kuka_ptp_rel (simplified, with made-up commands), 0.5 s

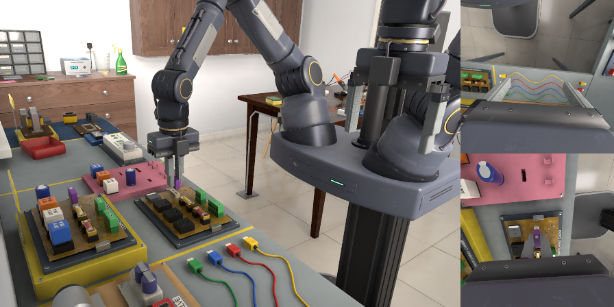R joints -8 44 -6 96 -24 43 -67, 495 -169 57, 0 0 -100, -100 2 0, 11. L joints -22 2 -17 109 -21 72 11, 361 256 265, 0 0 -100, 0 100 0, 110. Torso joints 517. Base. Camera 855 522 414, -57 -75 -35, -80 60 3

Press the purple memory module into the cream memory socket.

R: PTP_REL {A1 0.17, A2 0.67, A3 -0.13, A4 0.06, A5 -0.16, A6 -0.77, A7 0.11}
R: GRIP(0.0)
